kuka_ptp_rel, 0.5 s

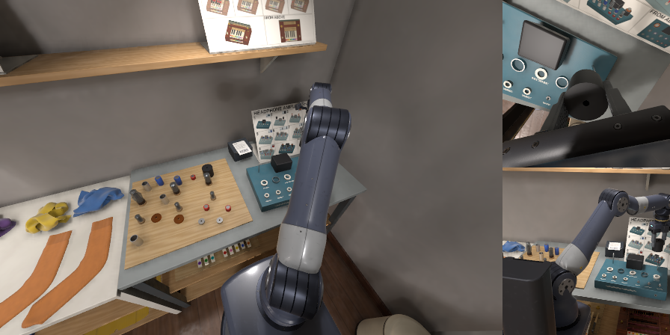R joints 38 52 40 0 87 -75, 538 -374 1070, 0 0 -100, 60 -80 0, 52. Torso joints 540. Base. Camera 17 122 1567, 65 -26 -72, -37 -93 0

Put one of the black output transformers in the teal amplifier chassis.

PTP_REL {A1 1.19, A2 4.95, A3 -2.61, A4 -0.10, A5 -1.98, A6 -0.18}
GRIP(41.5)
